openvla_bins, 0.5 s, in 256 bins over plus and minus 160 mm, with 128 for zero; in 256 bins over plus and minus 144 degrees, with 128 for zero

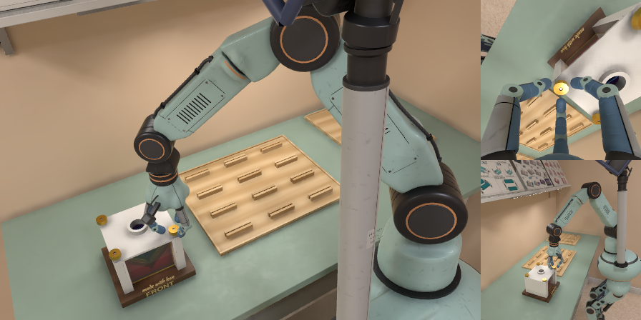R -155 153 959, 3 78 63, -70 -43 57, 36, tips 0 -26 146, 23 13 147, -23 13 147. Base. Camera 876, -4 -78 -62

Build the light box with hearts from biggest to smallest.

128 132 131 128 128 128 50 128 131 128 124 126 128 131 125 128 128 128 128
